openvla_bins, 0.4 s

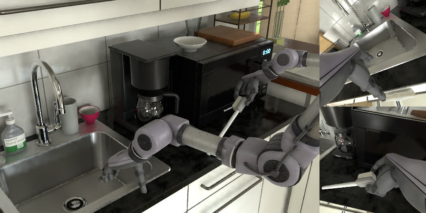R 322 -23 1374, -34 93 12, -55 -30 78, 18, tips 15 23 124, 22 69 125, 5 44 70, -11 41 62, -27 39 56. L -94 221 1040, 0 90 44, 82 25 -52, 96, tips 15 12 123, 26 -105 124, 5 -106 125, -16 -106 122, -40 -102 103. Base. Camera 725, 0 -90 -43

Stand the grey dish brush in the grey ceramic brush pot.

97 98 84 92 110 166 8 128 128 128 128 128 128 128 128 128 128 128 129 128 128 128 128 128 128 128 128 128 255 128 128 128 128 128 128 128 128 128 128 128 128 128 128 128 128 128 128
